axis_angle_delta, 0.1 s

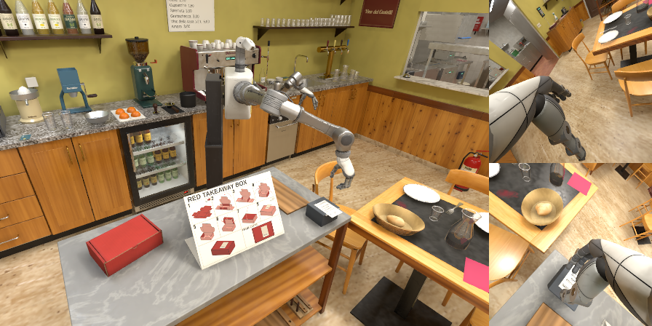R 502 -703 1005, -26 38 -89, 56 -69 -46, 43, tips 14 21 134, 25 80 135, 6 80 135, -11 81 131. L 578 193 1082, 0 0 -100, -97 23 0, 104, tips 9 10 133, 25 -112 135, 6 -113 136, -12 -113 131. Base. Camera -41 -1817 1723, 7 87 -49, 100 -6 3

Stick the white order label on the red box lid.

right position: -0.7 -5.1 -0.8; rotation: 0.09 0.36 -0.93 6.7; gripper: 4.3; thumb: 0.0 0.0 0.0; index: 0.0 0.0 0.0; middle: 0.0 0.0 0.0; ring: 0.0 0.0 0.0
left position: 0.0 0.0 0.0; rotation: -0.52 0.85 -0.07 0.1; gripper: 10.3; thumb: 0.0 0.0 0.0; index: 0.0 0.0 0.0; middle: 0.0 0.0 0.0; ring: 0.1 0.0 0.1
base: 0.0 0.0 0.0
